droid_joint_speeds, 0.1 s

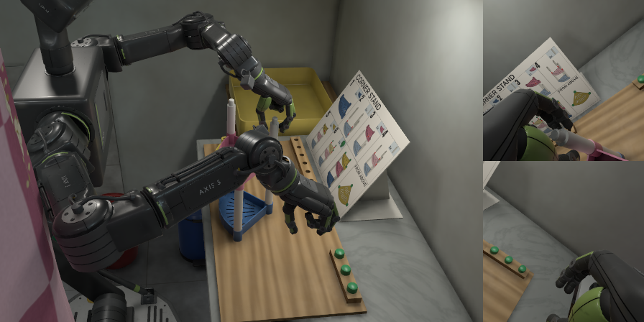R joints 118 71 -104 98 83 -67 28, 524 -391 292, 1 0 -100, 100 0 1, 35, tips 15 22 124, 23 72 125, 6 72 125, -10 40 66, -21 39 60. L joints 100 12 -81 91 -116 94 -104, 520 -30 297, -1 1 -100, -100 0 1, 27, tips 16 -25 124, 24 -67 125, 6 -67 125, -10 -42 57, -22 -41 52. Torso joints 440. Base. Camera 300 -1072 957, 11 80 -59, 99 -12 2

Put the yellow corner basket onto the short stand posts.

[0.00, 0.00, 0.00, 0.00, 0.00, 0.00, 0.00, 0.64, 0.000, 0.000, 0.000, 0.000, 0.000, 0.000, 0.000, 0.000, 0.000, 0.000, 0.000, 0.000, 0.000, 0.000, 0.000, 0.00, 0.00, 0.00, 0.00, 0.00, 0.00, 0.00, 0.69, 0.000, 0.000, 0.000, 0.000, 0.000, 0.000, 0.000, 0.000, 0.000, 0.000, 0.000, 0.000, 0.001, 0.001, 0.009, 0.000, 0.000, 0.000, 0.00]
